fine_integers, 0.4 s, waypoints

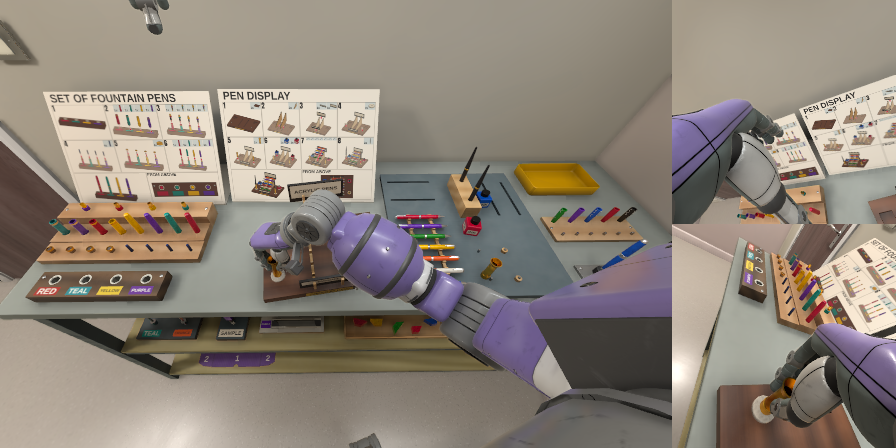R 444 -12 74, 2 4 -100, 71 71 4, 8, tips 14 34 124, 24 55 126, 6 58 125, -10 42 56. L 574 32 504, 0 0 -100, -100 0 0, 96, tips 15 12 123, 21 -106 124, 4 -106 125, -13 -107 122. Base. Head -21 50. Camera 100 -28 590, 60 -23 -77, -36 -93 0
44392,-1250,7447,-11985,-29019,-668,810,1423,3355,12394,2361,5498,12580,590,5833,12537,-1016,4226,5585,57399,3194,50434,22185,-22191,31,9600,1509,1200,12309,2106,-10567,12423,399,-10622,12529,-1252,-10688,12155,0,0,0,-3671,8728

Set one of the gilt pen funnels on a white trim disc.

44561,-1209,7472,-21374,-23152,-723,0,1667,4463,12117,2214,4872,12359,552,5260,12316,-1014,4229,5577,57386,3179,50451,22199,-22200,62,9600,1509,1200,12309,2106,-10567,12423,399,-10622,12529,-1252,-10688,12155,-1,-4,-1,-3658,8712
